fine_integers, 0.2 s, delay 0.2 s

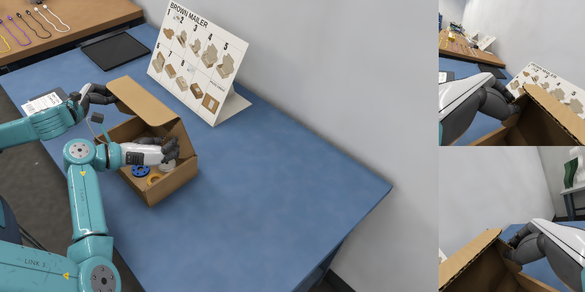R 529 -127 987, 89 25 -38, 29 -96 4, 0, tips 17 41 124, 22 54 126, 4 52 124. L 528 119 990, 89 -26 -38, -30 -95 -4, 0, tips 15 -40 124, 18 -53 125, 1 -51 124. Base. Camera 219 -633 1597, 47 49 -73, 73 -68 0
52882,-12667,98739,-24762,-3945,-16680,0,1744,4051,12398,2165,5390,12629,442,5207,12417,52788,11913,98968,24649,-4065,16644,0,1504,-3977,12353,1771,-5261,12462,140,-5095,12443,0,0,0

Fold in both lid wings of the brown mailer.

50030,-11986,95468,-24154,-4213,-17368,46,1822,6901,11004,1923,3068,11528,476,4447,12005,50096,11720,95510,24114,-4249,17259,0,1806,-6775,11053,1970,-3366,11564,444,-4058,11848,7,24,0
